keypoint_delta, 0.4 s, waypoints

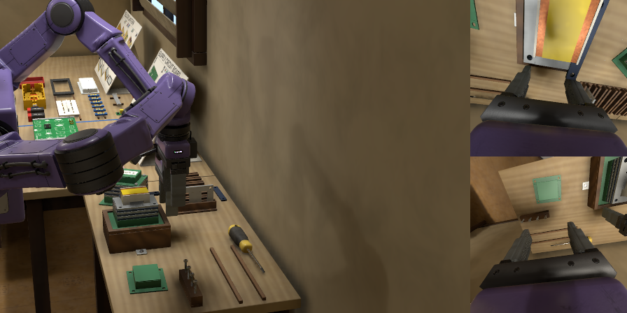R -117 616 1442, 0 100 0, -27 0 96, 72. L -148 739 1659, -2 100 0, -28 0 96, 68. Base. Camera 1591, 1 35 94, 100 -2 0

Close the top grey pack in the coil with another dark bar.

R500500500 L482501494500500500500499500 B500500500
